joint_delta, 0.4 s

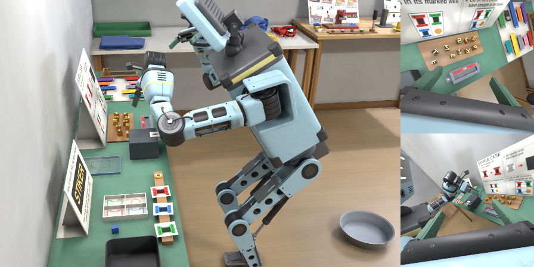R joints 37 50 62 140 -54 85 18, 301 -317 1121, 55 81 -22, 72 -59 -36, 110. L joints 106 6 -57 102 -114 94 54, 491 -96 970, 24 -46 -85, -53 -80 28, 110. Torso joints 330. Base. Camera 529 1625 1672, -14 -88 -46, -99 15 2

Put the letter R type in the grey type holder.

R499498500501499501499500 L563403325442368528734500 T501 B500500500
